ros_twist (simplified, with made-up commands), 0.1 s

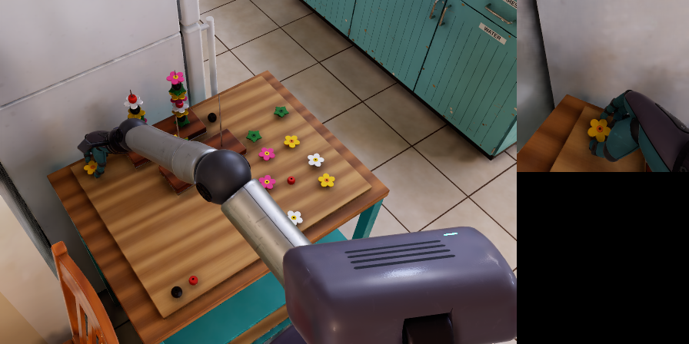R 813 193 33, 4 38 -93, 100 -1 4, 26, tips 15 17 125, 15 73 126, 6 43 74, -10 40 66, -22 39 59. Base. Camera -91 335 1141, 47 -35 -81, -58 -82 2

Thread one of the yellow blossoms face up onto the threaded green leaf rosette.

twist: {linear: {x: 0.000, y: 0.000, z: 0.000}, angular: {x: 0.00, y: 0.00, z: 0.00}}
gripper: {position: 0.009}
thumb: {thumb_x: 0.000, thumb_y: 0.009, thumb_z: -0.004}
index: {index_x: 0.000, index_y: 0.000, index_z: 0.000}
middle: {middle_x: -0.002, middle_y: -0.001, middle_z: -0.018}
ring: {ring_x: 0.000, ring_y: 0.000, ring_z: 0.000}
little: {little_x: 0.004, little_y: 0.005, little_z: -0.010}
cmd_vel: {linear: {x: 0.000, y: 0.000}, angular: {z: 0.00}}
